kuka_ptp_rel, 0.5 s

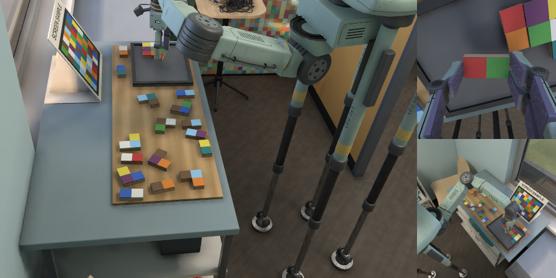R joints -9 110 87 105 70 88 -66, 555 -343 77, 0 1 -100, -51 -86 0, 55. Torso joints 582. Base. Camera 943 936 879, -32 -68 -66, -93 35 9

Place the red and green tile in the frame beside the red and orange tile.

PTP_REL {A1 4.15, A2 -1.16, A3 0.87, A4 -0.12, A5 1.61, A6 -0.61, A7 -18.80}
GRIP(45.6)
SET_torso({t1 1.0})
